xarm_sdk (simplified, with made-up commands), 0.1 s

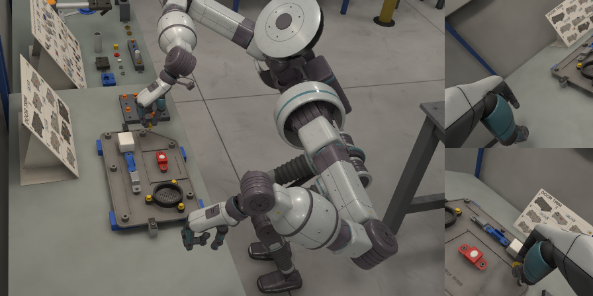R 632 49 141, 0 0 -100, 96 29 0, 1, tips 22 43 153, 24 73 155, 9 56 79. L 518 664 194, 1 -1 -100, -100 2 -1, 29, tips 22 -24 153, 22 -93 155, 9 -54 92. Base. Camera 717 1616 1348, -17 -75 -64, -98 14 10
right.set_servo_cartesian([632.5, 48.7, 140.7, -179.7, 0.1, 106.6])
right.set_gripper_position(9)
right.move_thumb(21.6, 42.6, 153.1)
right.move_index(24.0, 72.8, 154.9)
right.move_middle(8.7, 55.6, 78.6)
left.set_servo_cartesian([518.3, 664.4, 193.6, -179.5, -0.6, -91.4])
left.set_gripper_position(207)
left.move_thumb(21.6, -24.0, 153.1)
left.move_index(21.6, -92.5, 154.8)
left.move_middle(8.8, -54.2, 92.4)
base.move(0.0, 0.0, 0.0)

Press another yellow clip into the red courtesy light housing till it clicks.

right.set_servo_cartesian([615.7, 104.8, 139.7, -179.7, 0.1, 104.6])
right.set_gripper_position(0)
right.move_thumb(23.1, 49.5, 151.2)
right.move_index(25.0, 65.5, 152.8)
right.move_middle(8.6, 54.7, 79.1)
left.set_servo_cartesian([518.3, 664.5, 193.7, -179.4, -0.7, -91.4])
left.move_thumb(21.3, -23.7, 153.1)
left.move_index(21.6, -92.1, 154.1)
left.move_middle(8.8, -54.3, 92.6)
base.move(0.0, 0.1, 0.0)
